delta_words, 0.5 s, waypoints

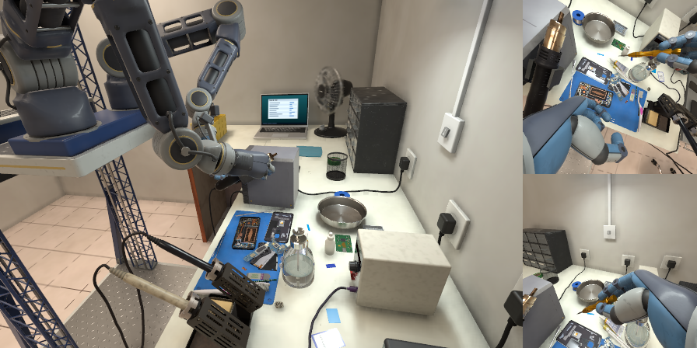R -16 257 534, 18 66 73, 97 -2 -22, 2, tips 13 31 104, 20 45 105, 5 46 105, -9 32 50. L -153 295 591, -18 44 -88, -56 -78 -28, 14, tips 14 -21 90, 14 -58 91, 6 -37 62, -8 -34 55. Camera 516, -3 45 89, 100 6 0

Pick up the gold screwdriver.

R down 18 away 4 tipnear 12 cw 5 tipleft 4 close 2t501513495i498494497m500492496r500500500 L left 60 down 100 near 30 tipnear 3 ccw 15 tipleft 23 close 1t500500500i500500500m500500500r500500500
